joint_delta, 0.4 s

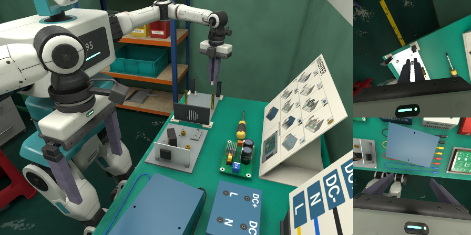R joints 120 65 -100 122 -70 98 -123, 356 -277 208, 0 0 -100, 0 -100 0, 128. L joints 104 76 -104 100 -86 89 100, 425 433 104, -1 0 -100, 97 -24 -1, 12. Torso joints 324. Base. Camera 647 -531 579, -32 76 -57, 93 37 -3

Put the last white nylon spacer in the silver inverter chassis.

L436501479489468418495496 B500500500
